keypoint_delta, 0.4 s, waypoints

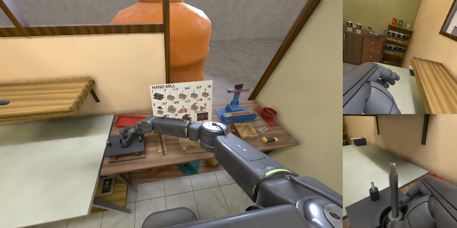R -262 557 343, -49 76 -43, -66 -1 75, 11, tips 12 22 105, 13 53 106, 6 38 54, -8 36 48, -18 35 43. L -466 186 198, -36 56 74, 90 0 44, 81, tips 13 10 103, 18 -89 104, 3 -89 105, -11 -90 102, -24 -88 86. Base. Head -9 46. Camera 668, 0 72 70, 100 0 0

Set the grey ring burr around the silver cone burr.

R500500500504500495497501505t501497500i500507500m500500505r500498503l501498503 L500500500499500500499500500 B500500500 E504500
